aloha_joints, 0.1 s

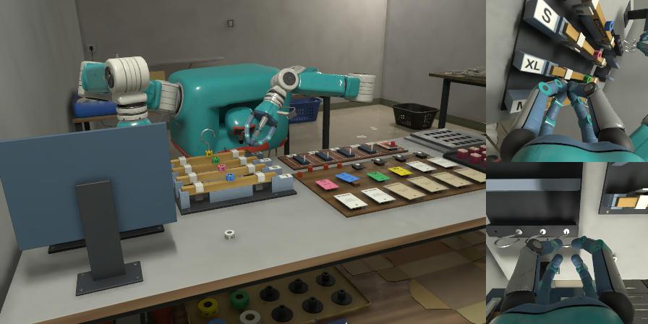R joints 104 74 -89 60 107 -96 -27, 554 -489 942, 0 0 -100, 83 56 0, 24, tips 0 -19 123, 18 0 123, 0 19 123, -19 0 123. L joints 93 29 -63 111 -109 60 78, 396 -124 917, 21 -68 -71, 83 -27 50, 2, tips 0 8 123, 7 0 122, 0 -7 123, -7 0 123. Torso joints 284. Base. Camera 1358 -677 1241, -83 45 -33, 49 87 -4
[1.623, 0.508, -1.098, 1.944, -1.906, 1.041, 1.360, 0.01, 0.000, 0.008, 0.123, 0.007, 0.000, 0.122, 0.000, -0.007, 0.123, -0.007, 0.000, 0.123, 1.809, 1.296, -1.558, 1.047, 1.871, -1.678, -0.468, 0.19, 0.000, -0.019, 0.123, 0.018, 0.000, 0.123, 0.000, 0.019, 0.123, -0.019, 0.000, 0.123, 0.284, 0.000, 0.000, 0.000]

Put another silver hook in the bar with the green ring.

[1.623, 0.507, -1.098, 1.943, -1.906, 1.041, 1.359, 0.00, 0.000, 0.004, 0.121, 0.004, 0.000, 0.121, 0.000, -0.004, 0.121, -0.002, 0.000, 0.120, 1.785, 1.306, -1.555, 1.072, 1.870, -1.653, -0.460, 0.19, 0.000, -0.018, 0.123, 0.018, 0.000, 0.123, 0.000, 0.019, 0.124, -0.019, 0.000, 0.123, 0.284, 0.000, 0.000, 0.000]
